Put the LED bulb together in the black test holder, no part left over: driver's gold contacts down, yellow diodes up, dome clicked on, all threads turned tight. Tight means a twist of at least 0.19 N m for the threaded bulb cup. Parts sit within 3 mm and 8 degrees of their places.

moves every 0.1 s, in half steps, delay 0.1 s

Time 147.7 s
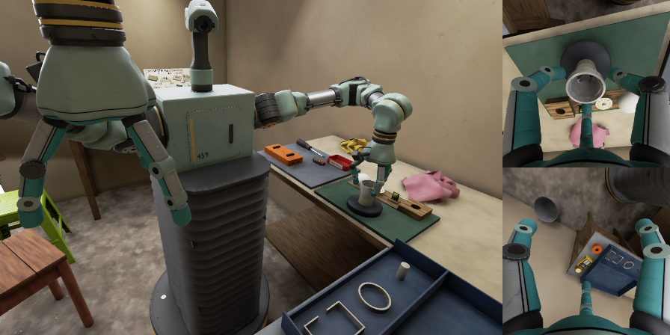C527 R465538310500600500584500555142t500418647i571541647m429541647e402507324 L597596416500600500422500562067t500541646i536478647m464480646e599537487

L509448505500484500500
L521440508500464500500
L536450512500428500500
L546468514500396500500t500497500i497502500m504501500
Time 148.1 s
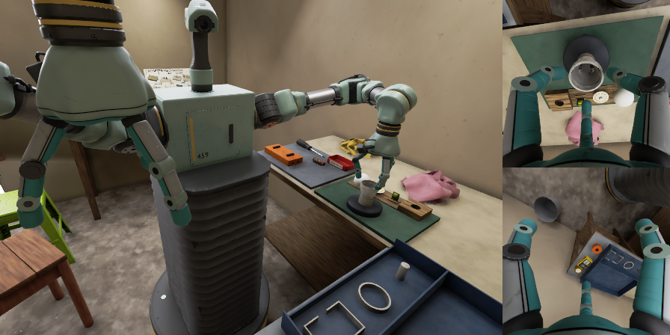C527 R465538310500600500584500555142t500418647i571541647m429541647e402507324 L599589417500600500416500554067t500541646i536479647m464480646e599535487

L551486516500374500500t500489500i490506500m510505500
L551494516502362499500t500489500i490506500m510505500
L547496516502358499500t500489500i490506500m510506500e501504502
L544496515500358500500t500498500i499501500m501501500e501506502
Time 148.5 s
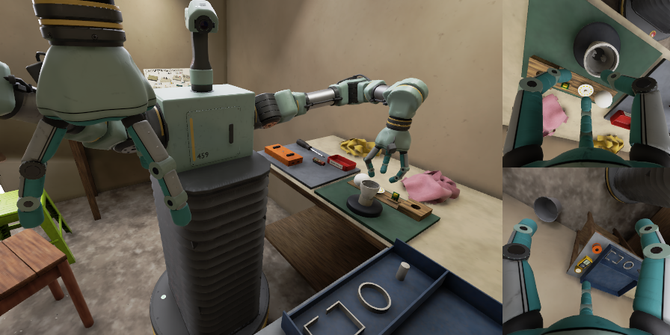C527 R465538310500600500584500555142t500418647i571541647m429541647e402507324 L607587419500600500400500493047t500531646i527484647m472484646e599536489

L542496516500356500500t500494498i492505497m508505497e501506502
L542498514500356500500t500498500i497502500m503501500e502508499
L542498514500356500500t500497501i497502501m503502501e502508499
L542500514502356499500t500498501i499501501m501501501e502504495
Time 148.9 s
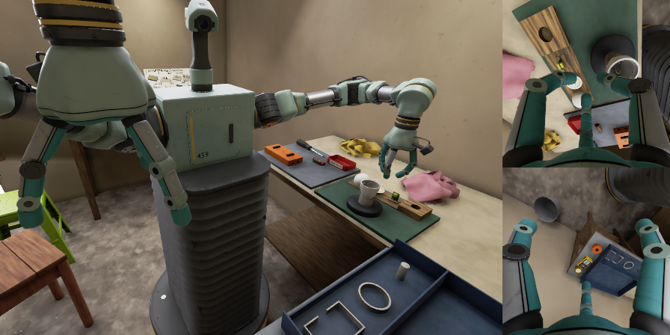C527 R465538310500600500584500555142t500418647i571541647m429541647e402507324 L613587421499600500426499433034t500526645i521488645m478487645e599537489

L539504513502356499500t500497499i495503498m504502498
L539508513502356499500t500488495i484509492m515509493
L539514513501356497500t500497499i495502498m504502499
L537520514499356498500t500492497i490505496m510506496
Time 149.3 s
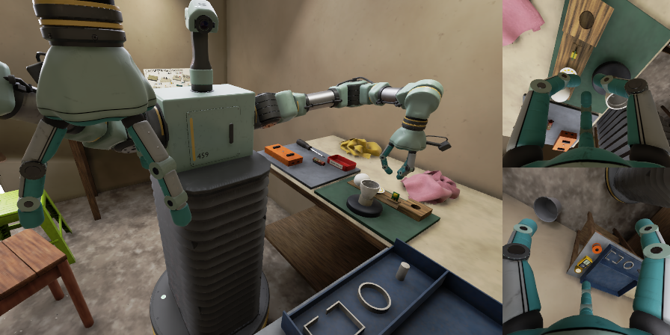C527 R465538310500600500584500555142t500418647i571541647m429541647e402507324 L620588423499600500503500400016t500518644i512493642m486492643e599538489

L534532511499356498500t500506503i509495504m493496504
L529542511500360500500
L521552508500380500500i509495504
L511554506500406500500t500502501
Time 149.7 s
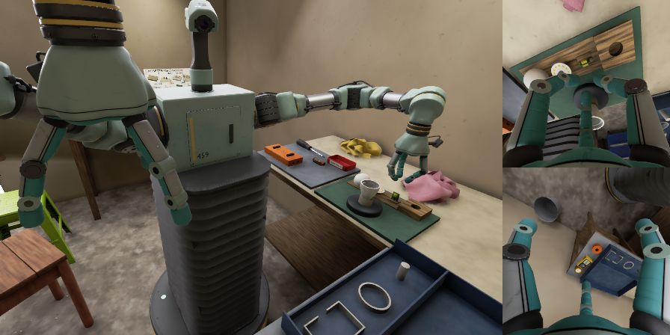C527 R465538310500600500584500555142t500418647i571541647m429541647e402507324 L626593424500600500570500429026t500522646i518490645m482490646e599541489

L503542503500442500500
L501522502
L498508501499488498500
L498500501
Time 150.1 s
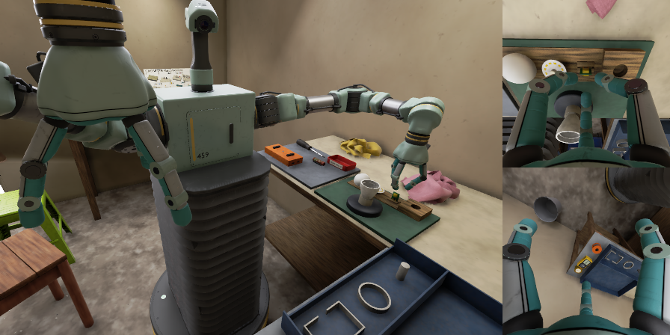C527 R465538310500600500584500555142t500418647i571541647m429541647e402507324 L627600425499600500589500455029t500523646i520489646m481489646e599544490

hold
hold
L499508503500502500500t500497500i498501500m502501500
L500518504500504500500t500497499i496502499m504502499
L500528504500506500500t500498500i498501500m502501500
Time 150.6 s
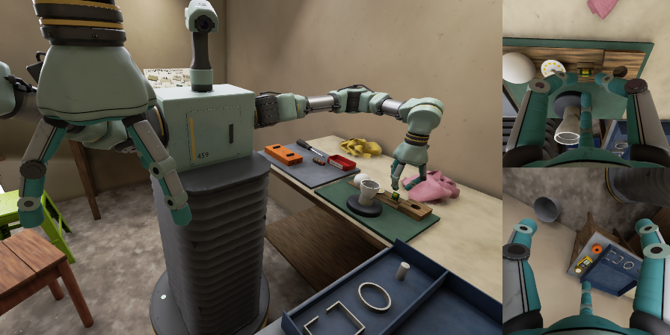C527 R465538310500600500584500555142t500418647i571541647m429541647e402507324 L627600425500600499590500456029t500522646i520489646m481489646e599544490

L500530504502506499500t500498499i497502499m503502499
L500528504t500500501i500500501m500500501
L499522503t500498499i497502499m503502499
L498516501500502500500t500500501i501500501m499499501
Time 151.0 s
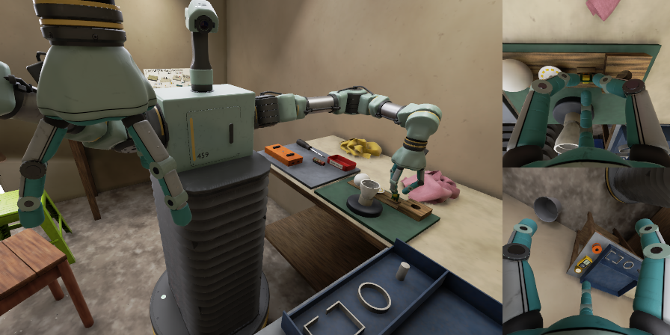C527 R465538310500600500584500555142t500418647i571541647m429541647e402507324 L628605425500600500588500453023t500520646i517490646m484491646e599546490

L498510501
L498506501
Li501499500
hold
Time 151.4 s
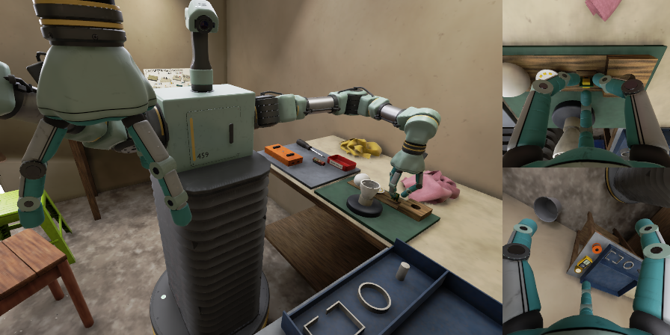C527 R465538310500600500584500555142t500418647i571541647m429541647e402507324 L628608426500600500588500452023t500520647i517491647m483490647e599546490

hold
Lt500495500i496502500m504503500
Lt500494500m505503500
Lt500494500i496503500m505503500
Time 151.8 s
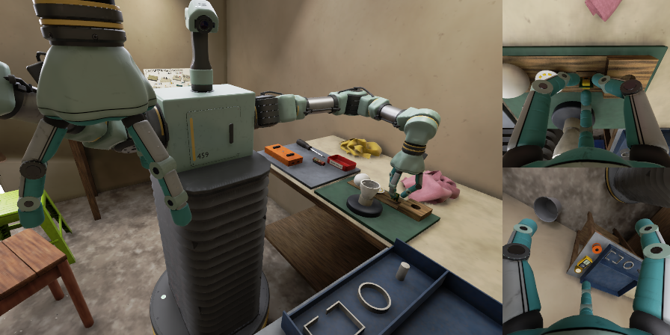C527 R465538310500600500584500555142t500418647i571541647m429541647e402507324 L628608426500600500588500452022t500519647i517490647m484490647e599546490

Lt500494500i495503500m505503500
Lt500494500i495503500m505503500
Lt500498499i498501499m503502499
Lt500495497i494503496m507504496
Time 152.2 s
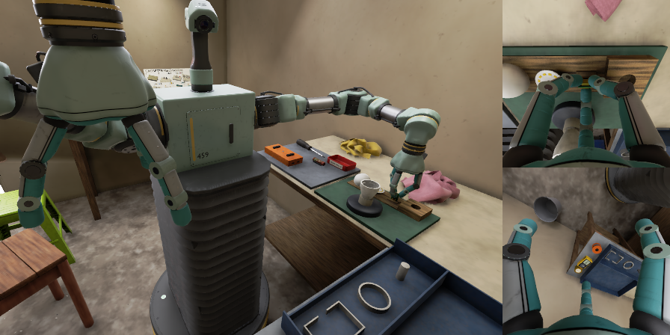C527 R465538310500600500584500555142t500418647i571541647m429541647e402507324 L628608426500600500588500452012t500513648i513493648m488493648e599546490

Lm507504495
Lt500495497
hold
hold
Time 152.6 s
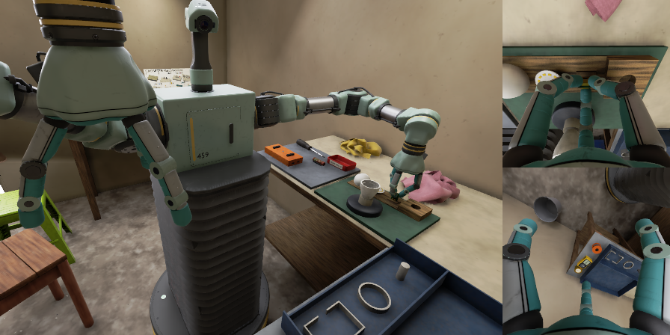C527 R465538310500600500584500555142t500418647i571541647m429541647e402507324 L628608426500600500588500452011t500512647i513493647m489493647e599546490

hold
L496490502
L496486502
L498476501
L498466501
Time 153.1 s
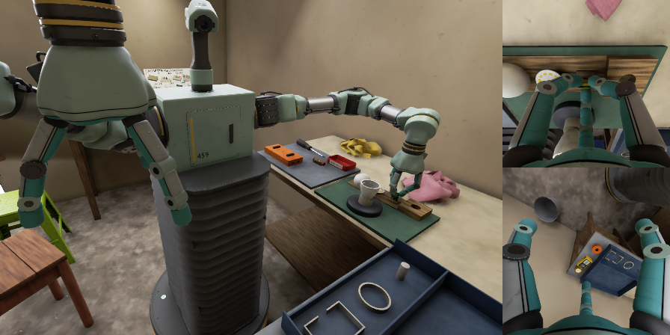C527 R465538310500600500584500555142t500418647i571541647m429541647e402507324 L628608426500600500588500452011t500512647i513493646m489493647e599546490

L498442501e501480493
L495418498e499470494
L482390495
L462374489500498500500
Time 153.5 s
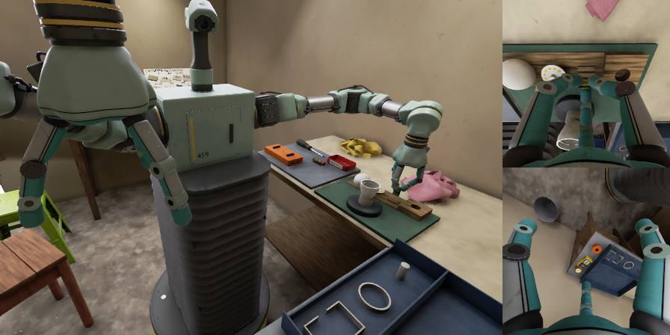C527 R465537310500600500584500555142t500418647i571541647m429541647e402507324 L628601426500600500588500452011t500512647i513493646m489493647e599544490

L424386478
L388412467500496500500
L366448462
L361476460
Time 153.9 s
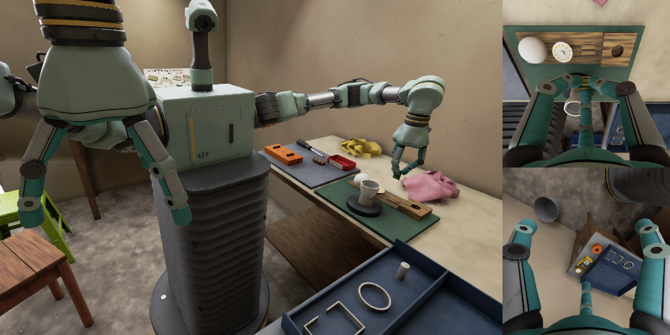C527 R465538310500600500584500555142t500418647i571541647m429541647e402507324 L622585423500600500588500453011t500512647i513493646m489493647e599539489

L381502466
L410516475
L445516486
hold
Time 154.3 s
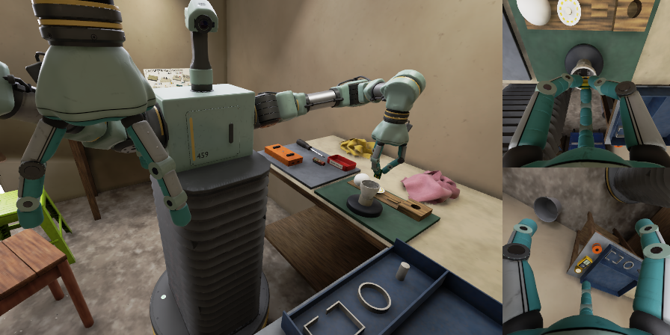C527 R465538310500600500584500555142t500418647i571541647m429541647e402507324 L601582417501600500589499454011t500512647i513493646m489493647e600538486

hold
hold
L496498502
hold
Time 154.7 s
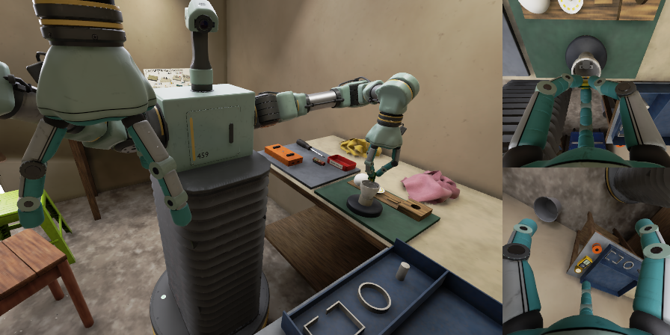C527 R465538310500600500584500555142t500418647i571541647m429541647e402507324 L597584416500600500589500454011t500512647i513493646m489493647e600538485

L498500501
L498512501500498500500
L501526502502498499500
L501536502501498497500
L501540502
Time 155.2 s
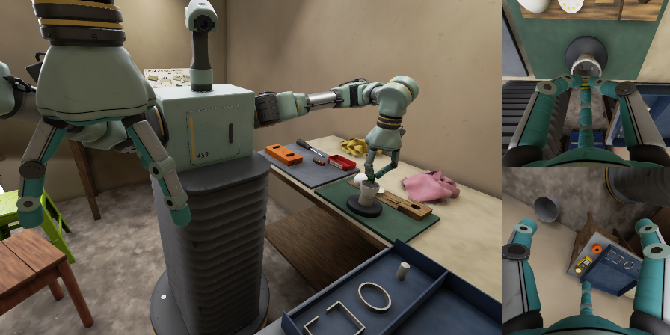C527 R465538310500600500584500555142t500418647i571541647m429541647e402507324 L597585416500600500589500455011t500512647i513493646m489493647e600539485

L501534502501500497500
L499526503
L498516501
L498510501i494504497m505504497
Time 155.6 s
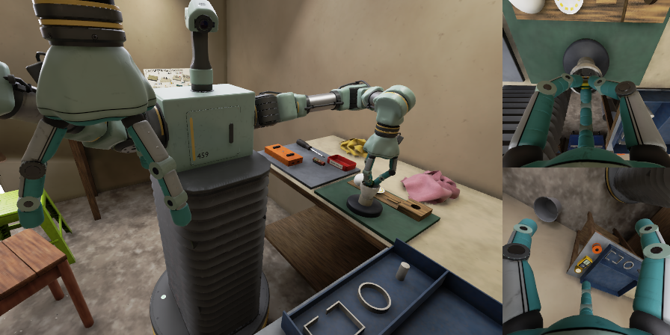C527 R465538310500600500584500555142t500418647i571541647m429541647e402507324 L598592416501600501589499455011t500512647i513493646m489493647e600541486

hold
hold
hold
hold
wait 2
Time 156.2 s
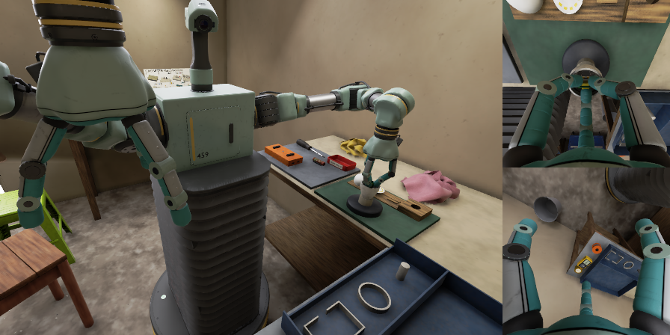C527 R465538310500600500584500555142t500418647i571541647m429541647e402507324 L598593416501600501589499455011t500512647i513493646m488493647e600541486

L498498501
L498500501
L498502501
L498502501
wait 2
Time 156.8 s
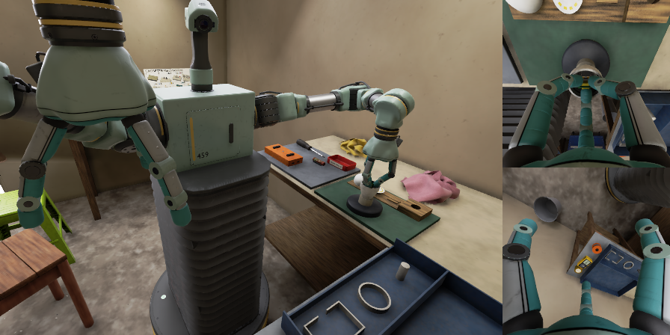C527 R465538310500600500584500555142t500418647i571541647m429541647e402507324 L598593416501600501589499455011t500512647i513493646m488493647e600541486

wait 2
L498498501
hold
Lt500497499i495502498m504503498
L498498501t500499499i498501499m501501499
Lt500501500i501500500m499500500
Lt500502500i502499500m498499500
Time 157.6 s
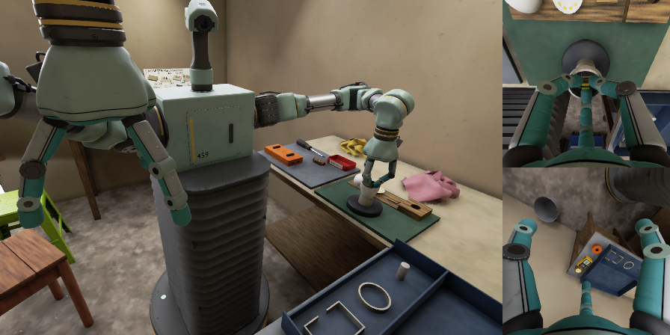C527 R465538310500600500584500555142t500418647i571541647m429541647e402507324 L598594416501600501589499455011t500513647i513493646m488493647e600542486

Lt500503500i503498500m498498500
Lt500503500i504498500m498498500
Lm498498500
Lt500503500i504498501m497498500
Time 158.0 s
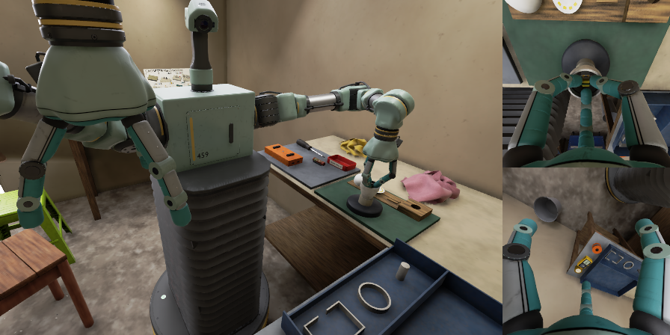C527 R465538310500600500584500555142t500418647i571541647m429541647e402507324 L598594416501600501589499455015t500515646i514492646m486492646e600542486

Lt500505500i506497501m495497500
L498494501t500506501i506496502
L499490503t500506501i507496502m495497501
L499490503t500506501i507496502
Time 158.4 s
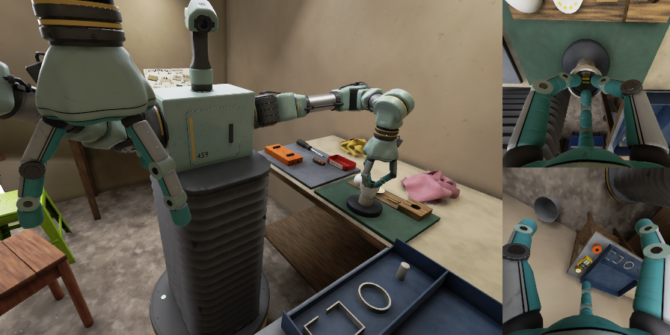C527 R465538310500600500584500555142t500418647i571541647m429541647e402507324 L598593416501600501589499455019t500517646i516491645m485491645e600541486

Lt500506502i506496502m496498502
Lt500503501i502498501m499499501
Lt500499500i497501499m502502499
L498498501t500497499i495503498m505503498
hold
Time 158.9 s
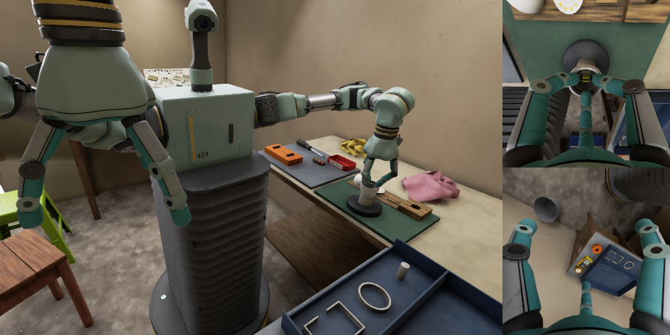C527 R465538310500600500584500555142t500418647i571541647m429541647e402507324 L598592416501600501589499455024t500519646i518490646m482490646e600541486

L498496501t500497499
L496486502t500503501i503498502m497498501
L499476503t500505502i505497503m494497502
L504458509i505497502
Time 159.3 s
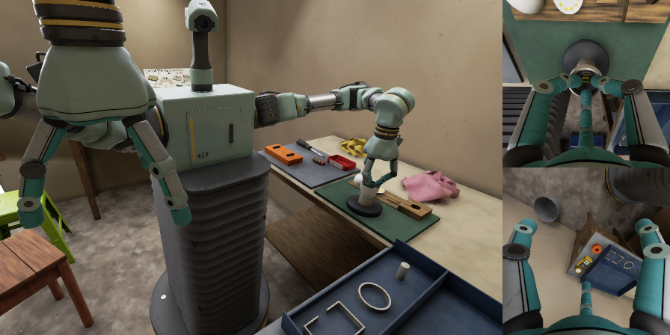C527 R465538310500600500584500555142t500418647i571541647m429541647e402507324 L598592416501600501589499455017t500517645i514492645m486492645e600541486

L519446522
L543454551t500501500
L569472579
L588496601498498501500
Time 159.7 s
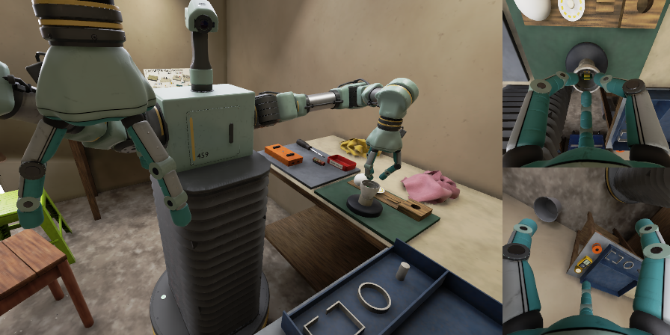C527 R465538310500600500584500555142t500418647i571541647m429541647e402507324 L600586419501600501589499455027t500522647i519489647m481489647e600540488

L593516607
L580548593499500503500
L560576569
L534584541
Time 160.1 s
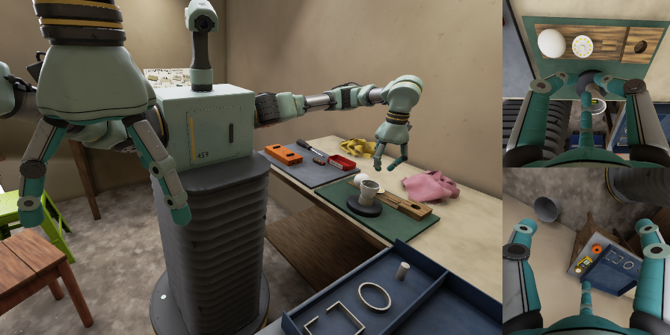C527 R465537310500600500584500555142t500418647i571541647m429541647e402507324 L614587434500600500589500455028t500522647i519489647m481489647e596545500

L516576521
L504548509
hold
hold
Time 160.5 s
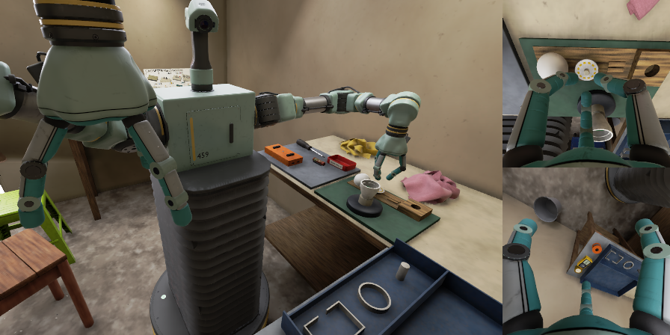C527 R465538310500600500584500555142t500418647i571541647m429541647e402507324 L619600439500600500589500455028t500522647i519489647m481489647e594549504

hold
hold
hold
L496512500t500497499i497502499m503501499
L495524498t500494498i493504497m507504497
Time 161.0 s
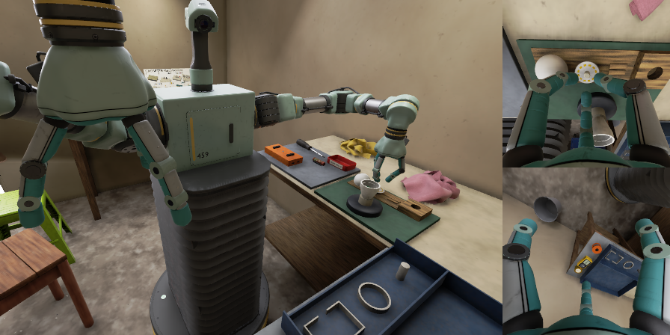C527 R465538310500600500584500555142t500418647i571541647m429541647e402507324 L619601439500600500589500455028t500522647i519489647m481489647e593550504

L495536498t500498499i498501499m503501499
L497538497t500502501i501499501m499499501
L497534497
L497526499i502499501
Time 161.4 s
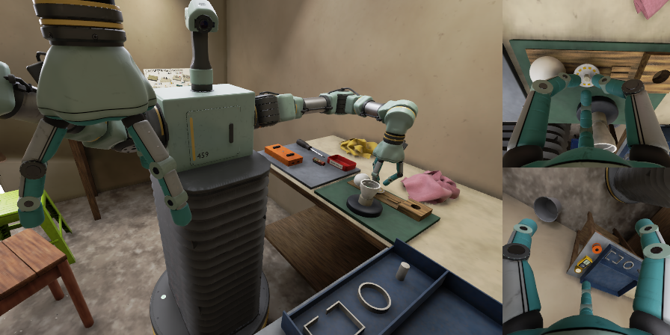C527 R465538310500600500584500555142t500418647i571541647m429541647e402507324 L618606439500600500589500455021t500519646i516491645m485491645e593550504

L496518500
L496512502
hold
hold
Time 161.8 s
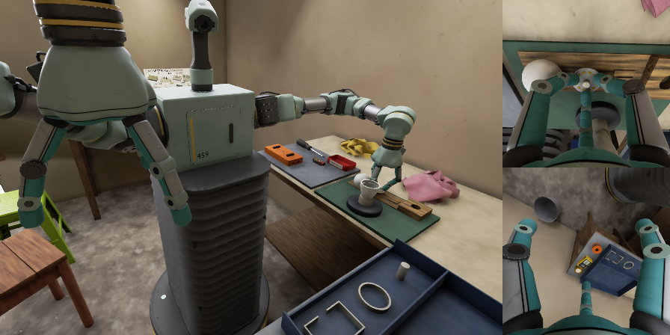C527 R465538310500600500584500555142t500418647i571541647m429541647e402507324 L618610438500600500589500455025t500521647i517490647m483490646e593551504

Lm499500500
hold
Lt500495500i496502500m504502500
hold
Lt500495500i496502500m504502500
Lt500495500i496502500m504503500
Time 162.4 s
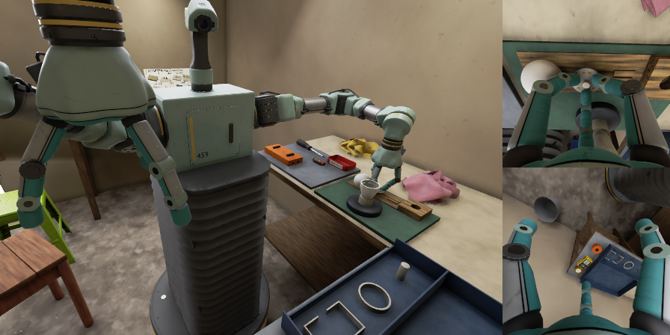C527 R465538310500600500584500555142t500418647i571541647m429541647e402507324 L618610438500600500589500455019t500517647i515491646m485491646e593551504

Lt500495500i496502500m504503500
Lt500495500i496502500m504503500
Lt500499500i496503500m504502500
Lt500499499i499501499m501501499
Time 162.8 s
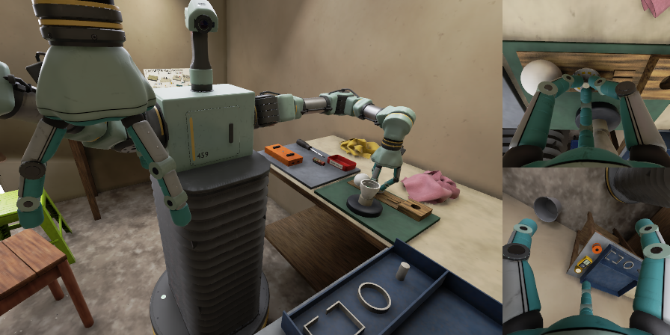C527 R465538310500600500584500555142t500418647i571541647m429541647e402507324 L618610438500600500589500455010t500512647i511493647m489493647e593551504

Lt500495498i495503497m505503497
Lt500491496i491505495m509505495
Lt500490496i490506494m511506494
Lt500492496i490506494
hold
Lm510507494
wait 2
L498494501
L498486501
L498474501
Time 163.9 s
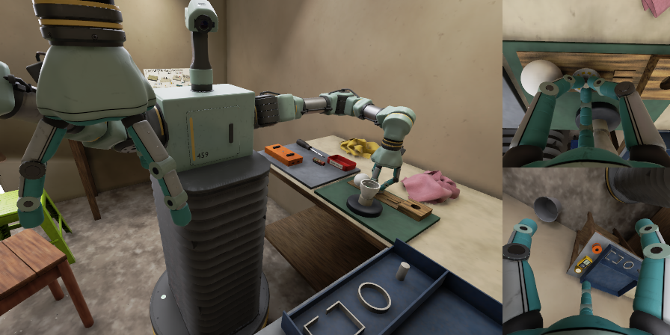C527 R465538310500600500584500555142t500418647i571541647m429541647e402507324 L618610438500600500589500455007t500511646i510494646m490494646e593551504

L498462501
L496450502
L496438500
L496428500
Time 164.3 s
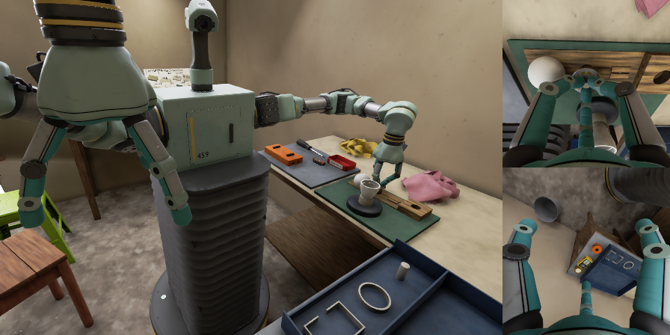C527 R465538310500600500584500555142t500418647i571541647m429541647e402507324 L618605438500600500589500455007t500511646i510494646m490494646e593550504

L494416496
L481404482
L464396464
L439412438500502500500
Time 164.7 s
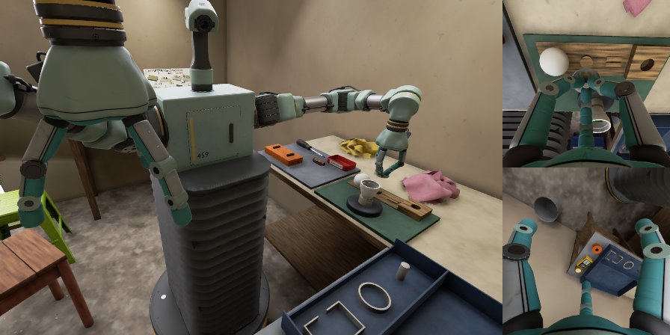C527 R465538310500600500584500555142t500418647i571541647m429541647e402507324 L617592437500600500589500455007t500511646i510494646m490494646e594548503

L419438418
L409466407
L410488409500502500500e524466423
L427506426
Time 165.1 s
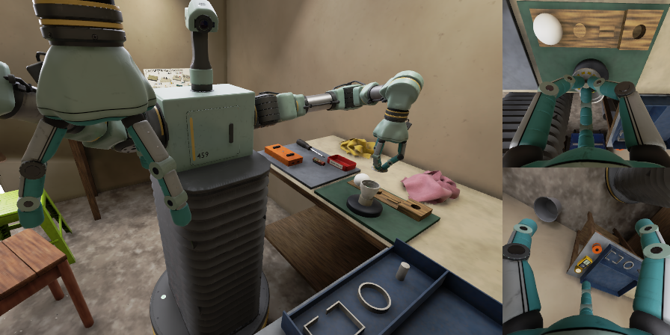C527 R465538310500600500584500555142t500418647i571541647m429541647e402507324 L608583427500600500589500454007t500511646i510494646m490494646e598543494

L445516448
L467514471
hold
L491502495
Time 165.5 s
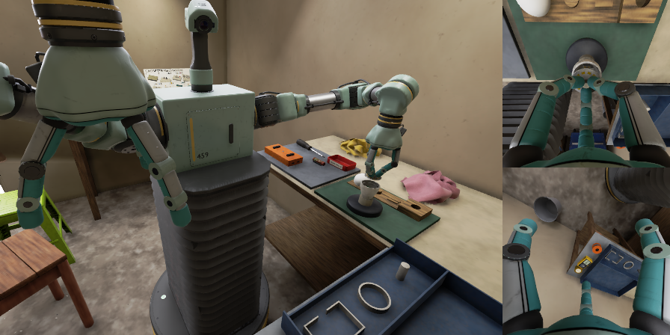C527 R465538310500600500584500555142t500418647i571541647m429541647e402507324 L598585417500600500589500454007t500511646i510494646m490494646e600540486

hold
hold
hold
L501510502492500510500
L502522504485500520500
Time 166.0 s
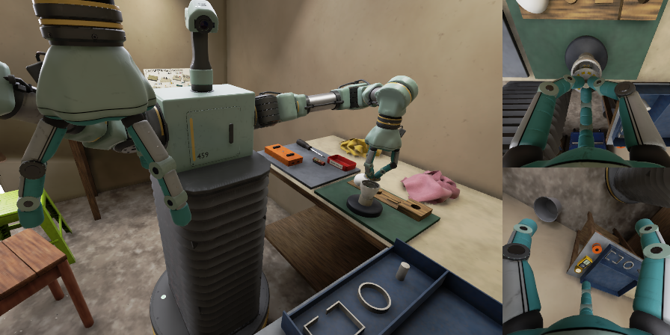C527 R465538310500600500584500555142t500418647i571541647m429541647e402507324 L597585416500600500589500454007t500511646i510494646m490494646e600540485

L502528504
L502524504491500513500
L499516503
L498510501
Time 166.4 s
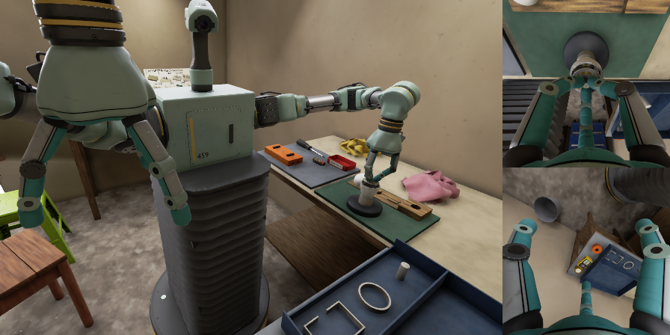C527 R465538310500600500584500555142t500418647i571541647m429541647e402507324 L597589416492599494588505453007t500511646i510494646m490494646e600543489

L501506502
L502504504
L502504504502500495500
L499506503506500489500
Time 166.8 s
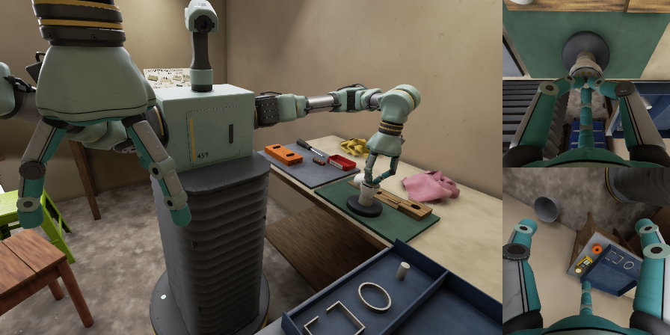C527 R465538310500600500584500555142t500418647i571541647m429541647e402507324 L598591416490599493588505453007t500511646i510494646m490494646e599544490

L496508500509500485500
L493508499510500482500
L495506498509500485500
L495504498t500494497i493504496m508505496
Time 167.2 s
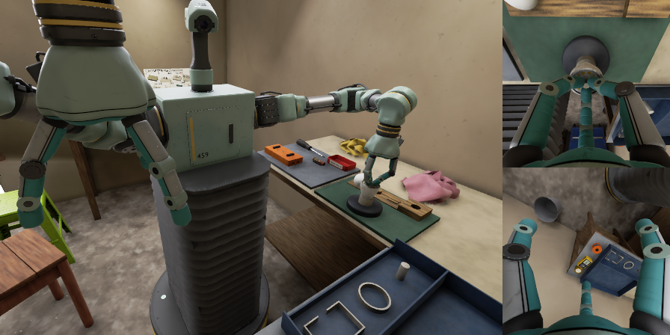C527 R465538310500600500584500555142t500418647i571541647m429541647e402507324 L598592416497600497589501454007t500511646i510494646m490494646e600544488

Lt500498499i498501499m503502499
Lt500501500i501500500m499500500
L496498502502500499500t500502500i502499500m498499500
Lt500503500i503498500m497498500
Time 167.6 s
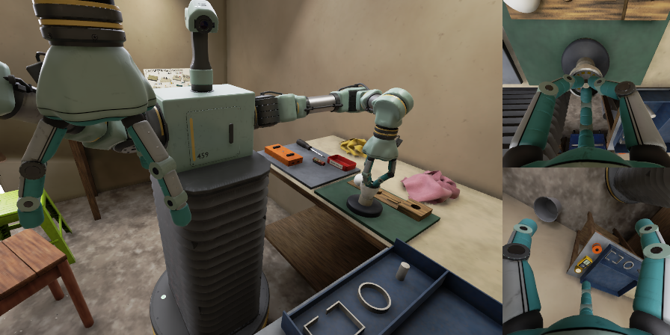C527 R465538310500600500584500555142t500418647i571541647m429541647e402507324 L598593416501600499589499453009t500512647i511494646m489494647e600543487

Lm497498500
Lt500502500i501499500
hold
Lt500501500
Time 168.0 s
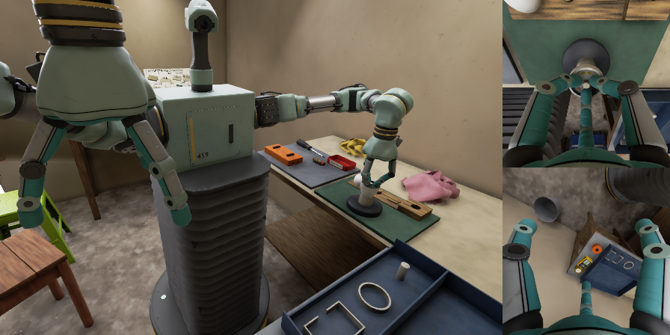C527 R465538310500600500584500555142t500418647i571541647m429541647e402507324 L597593416501600500589499454014t500515646i513492646m487492646e600543486

Lm499499500
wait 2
L498488501
L499476503t500504500i504498500m497498500
L503458516t500513500i511494500m489494500
L510446537t500521500i518490500m483490500
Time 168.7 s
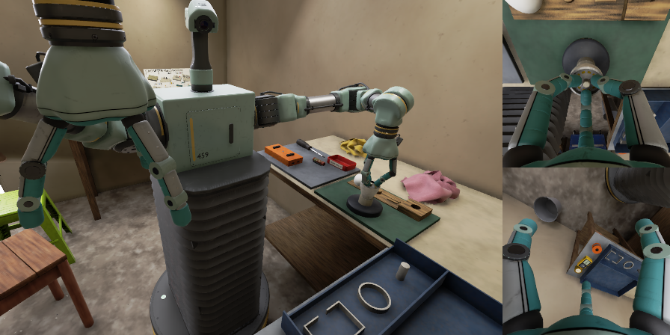C527 R465538310500600500584500555142t500418647i571541647m429541647e402507324 L598592416501600500588499453020t500518646i515491646m484491646e600543486

L524452577t500525500i523487500m478487500
L535470616t500519500i518490500m483490500
L544488645
L547502657501500502500i505497500
